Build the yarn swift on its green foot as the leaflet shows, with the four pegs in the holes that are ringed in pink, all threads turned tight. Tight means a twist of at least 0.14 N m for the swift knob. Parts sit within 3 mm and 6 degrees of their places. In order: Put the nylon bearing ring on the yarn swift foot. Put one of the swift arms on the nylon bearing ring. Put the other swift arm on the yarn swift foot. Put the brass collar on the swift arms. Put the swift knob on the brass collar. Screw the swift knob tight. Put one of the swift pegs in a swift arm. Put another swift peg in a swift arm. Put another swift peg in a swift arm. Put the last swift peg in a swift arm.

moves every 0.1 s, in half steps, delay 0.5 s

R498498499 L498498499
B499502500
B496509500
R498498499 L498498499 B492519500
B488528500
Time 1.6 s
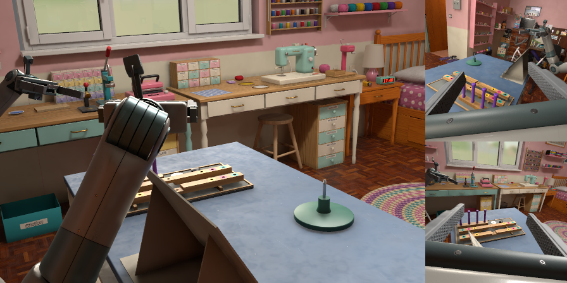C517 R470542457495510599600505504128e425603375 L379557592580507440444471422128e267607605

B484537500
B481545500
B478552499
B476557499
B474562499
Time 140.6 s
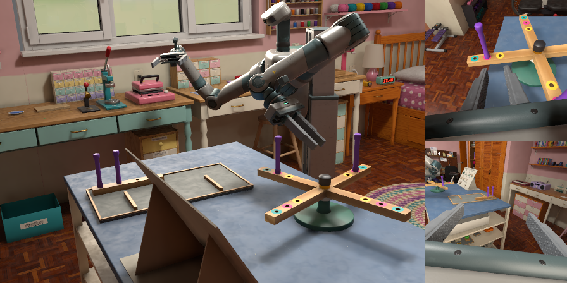C517 R439562797483510402402505517128e500623867 L569597554554556437424500435032e606518606

L349510549498552500500
L346512544498552500500
L345512538498552500500
L344514534498552500500
L342514528498552500500
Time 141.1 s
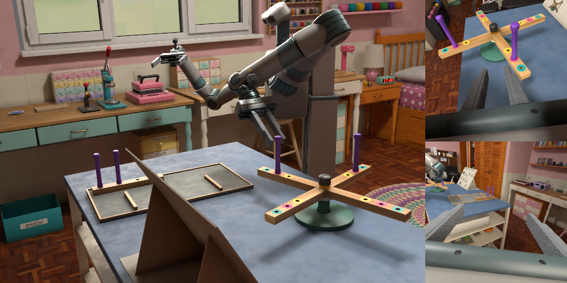C517 R439562797483510402402505517128e500623867 L539597566529555422406500465032e589516603

L339516525499554502500
L338516521499554502500e444562475
L339518516497554503500e452570473
L340518512497552503500e456582472
L341520508497552503500e459582475
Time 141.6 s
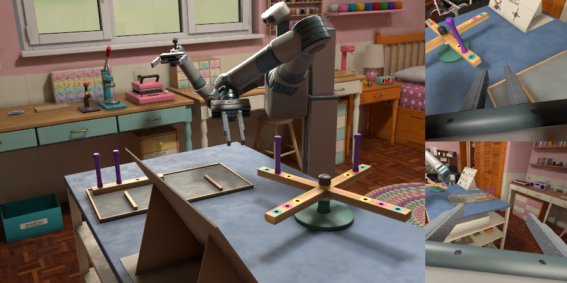C517 R439562797483510402402505517128e500623867 L508600574501553416400501500032e573524597

L342520503497552503500e463578478
L343522499497552503500
L344524495499550502500
L345526490499550502500
L346528488499550502500
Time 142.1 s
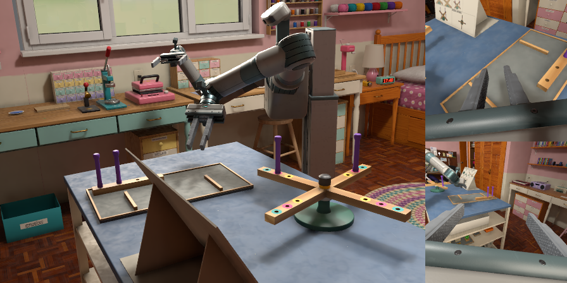C517 R439562797483510402402505517128e500623868 L475604578471552420406500535032e563537592

L356528485497548505500
L397520491497536505500
L443510496
hold
hold
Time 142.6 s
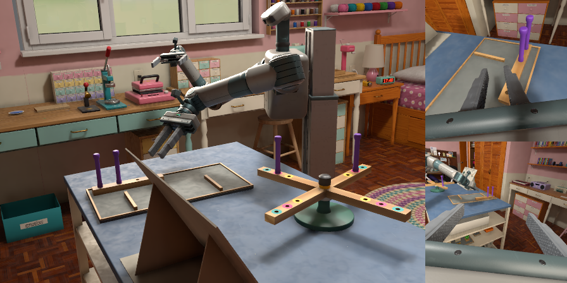C517 R439562797483510402402505517128e500623868 L443609577445552434423501564032e554548590

hold
hold
L484510486
L468522471
L457532461
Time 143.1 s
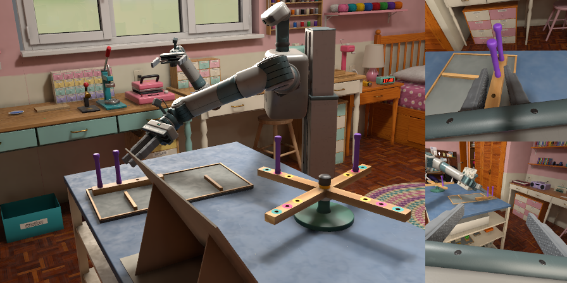C517 R439562797483510402402505517128e500623868 L427613575433550445436500577032e549548592

L458532463
L466524474
L477514481
L489506490500500500500
hold
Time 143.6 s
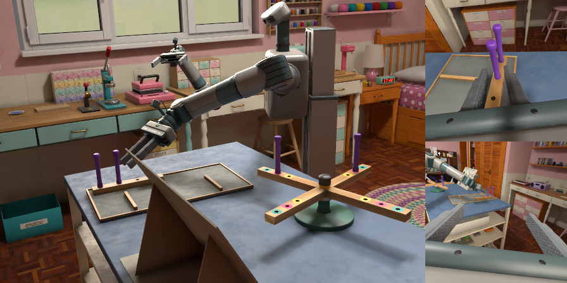C517 R439562797483510402402505517128e500623868 L424615572433549445436500577032e544547593

hold
hold
L502496501500500500468
hold
hold
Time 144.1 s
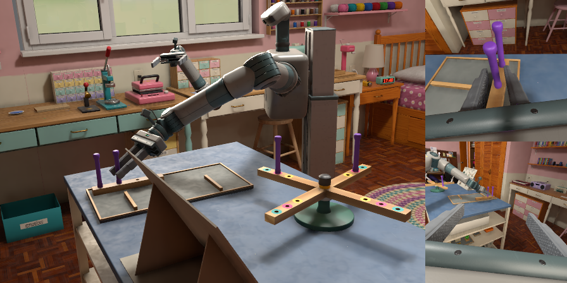C517 R439562797483510402402505517128e500623868 L418620567433550445436500577032e538546595

hold
hold
hold
hold
hold
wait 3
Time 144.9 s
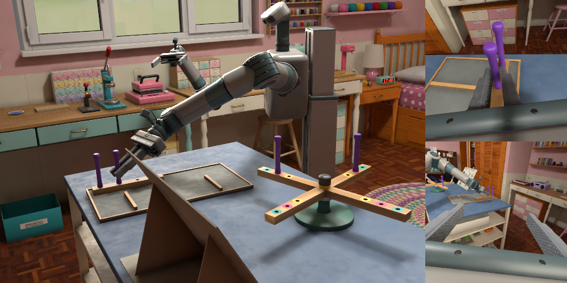C517 R439562797483510402402505517128e500623868 L418620567433550445436500577012e538546595

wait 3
L504468501
L504440501
L505416497e519466503
L509412487500496500500e519468503
L526422456500488500500e525476500
L544436421500480500500e530484496
L561452393500474500500e533496492
L573464380500470500500e532504490
L580472376500468500500e532508490
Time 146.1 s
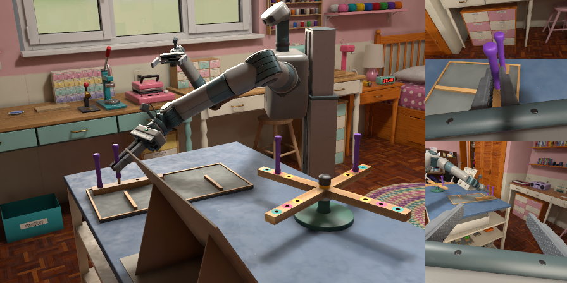C517 R439562797483510402402505517128e500624868 L418612567433550445437500577012e541542595

L584474377498466500500e529510491
L589476380498464500500e527512491
L596478384498464499500
L602480389500464500500
L607480394500464500500
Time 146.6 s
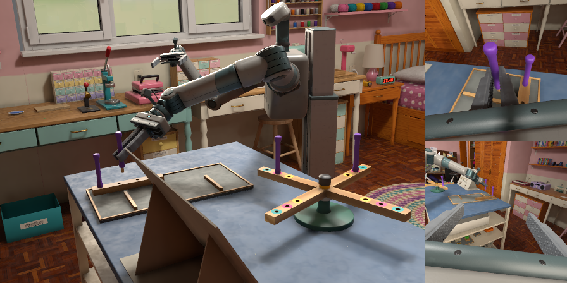C517 R439562797483510402402505517128e500623867 L428601549442550436426500567012e549542593

L612482399500462500500
L616484404498462499500
L621484409498462499500
L627486416498462499500
L633486423500462500500
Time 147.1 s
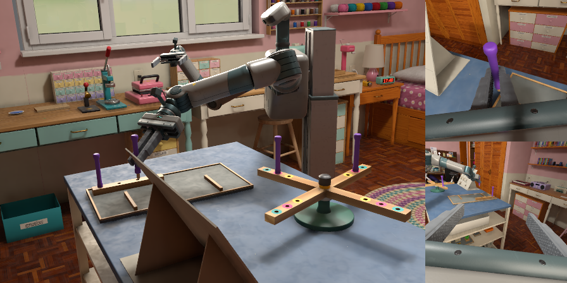C517 R439562797483510402402505517128e500623868 L446597525458550424412500548012e557544591

L637488430500462500500
L639490438500462500500
L641492445500462500500
L645494453500462500500
L648494458500462498500
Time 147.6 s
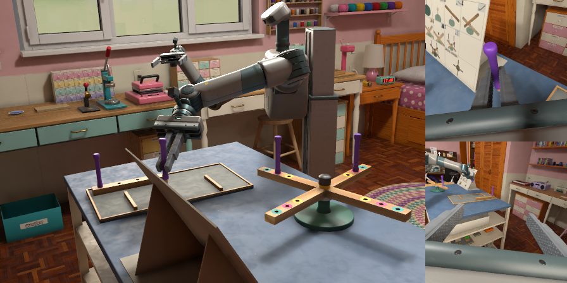C517 R439562797483510402402505517128e500623868 L469594505479550416403500524012e563542591

L648496466500462498500
L650498472500464500500
L649500478500464500500
L651502484500464500500
L651504492502466500500
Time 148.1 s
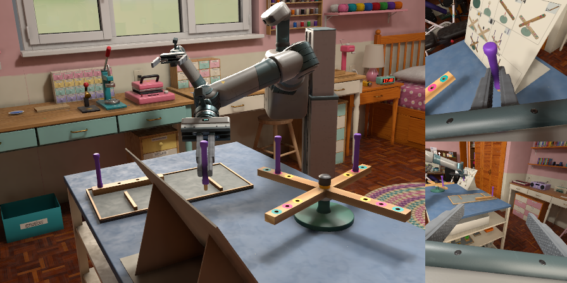C517 R439562797483510402402505517128e500623867 L497593493501550413400499498012e569537592

L652506498502466500500
L651508503500466500500
L644510506500468500500
L605508506
L559502504500488500500
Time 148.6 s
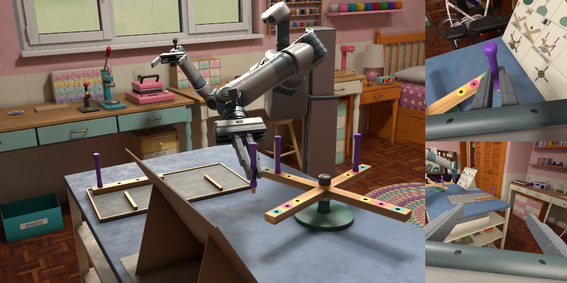C517 R439562797483510402402505517128e500623868 L527594487523550416404499473012e576532594

hold
L505498503
hold
hold
hold
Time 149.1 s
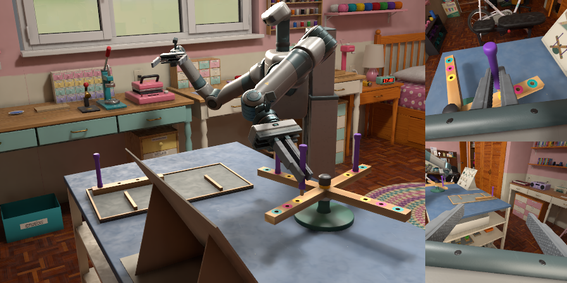C517 R439562797483510402402505517128e500623867 L555596487539550423411499455012e583528596

L463498485500500498500
L428500469
L414506464
L432510470
L463508483
L484506494
